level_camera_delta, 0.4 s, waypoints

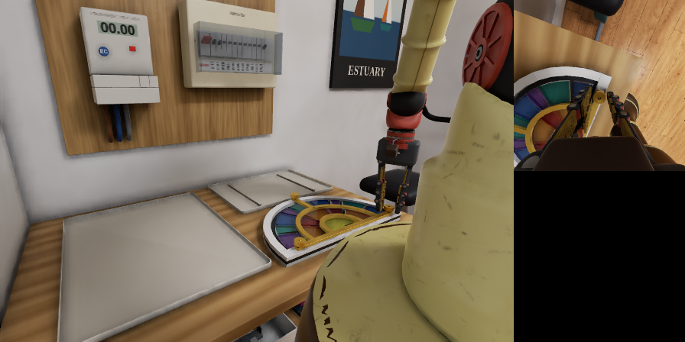R 366 305 681, 0 100 0, 82 0 -57, 32. Base. Camera 361, 0 30 96, 100 0 0

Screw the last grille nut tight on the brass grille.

R500499501500396500500 B500500500
